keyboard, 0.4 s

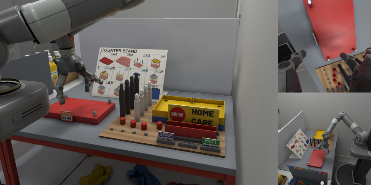R -284 351 1014, 5 99 12, 63 -12 77, 112, tips 0 -73 176, 30 124 157, 0 62 178, -30 125 157. Base. Camera 491, 0 33 94, 100 1 0

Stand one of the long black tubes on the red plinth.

> d37 r28 w1 k1 e16 j1 x31 thumb 0 11 0 middle 0 -15 0
